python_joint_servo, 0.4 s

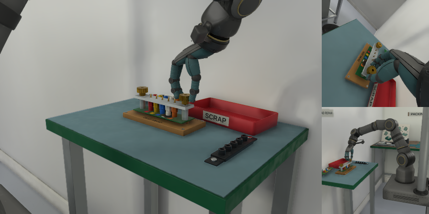R joints 28 23 21 88 30 72 -98, 492 19 74, 0 0 -100, 19 98 0, 25, tips 13 20 105, 20 57 106, 6 58 106. Torso joints 386. Base. Camera 39 -319 206, 72 64 -27, 67 -74 0
arm.servo_j([0.488, 0.410, 0.364, 1.529, 0.531, 1.251, -1.711])
arm.gripper.move(0.025)
arm.move_thumb(0.013, 0.020, 0.105)
arm.move_index(0.020, 0.057, 0.106)
arm.move_middle(0.006, 0.058, 0.106)
torso.move(0.386)
base.move(0.000, 0.000, 0.000)

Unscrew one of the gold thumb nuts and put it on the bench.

arm.servo_j([0.395, 0.060, 0.294, 1.959, 0.518, 0.628, -0.894])
arm.gripper.move(0.035)
arm.move_thumb(0.013, 0.016, 0.105)
arm.move_index(0.020, 0.063, 0.106)
arm.move_middle(0.006, 0.062, 0.106)
